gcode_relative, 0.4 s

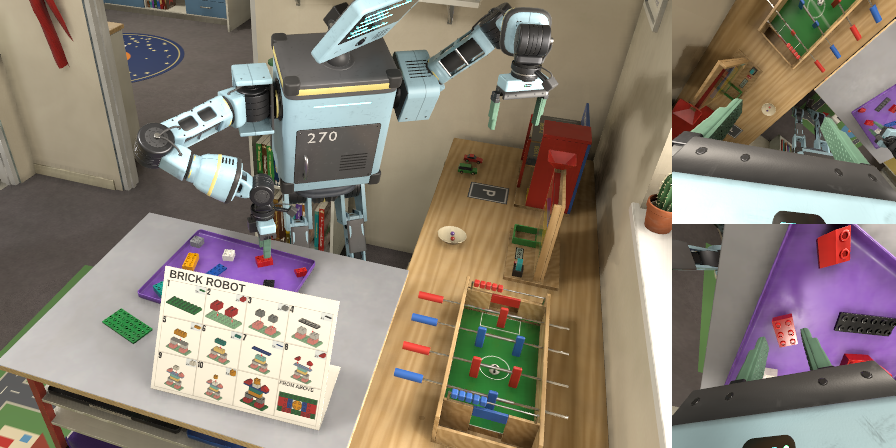R 277 -266 59, 0 -1 -100, 100 9 0, 46. L 474 354 512, 0 0 -100, 0 -100 0, 110. Base. Camera 1686 -427 1175, -78 21 -59, 24 97 3

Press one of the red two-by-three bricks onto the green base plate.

T1 G91 G1 X2.3 Y-4.1 Z-29.3 A0.1 B0.6 C0.1 S46.1
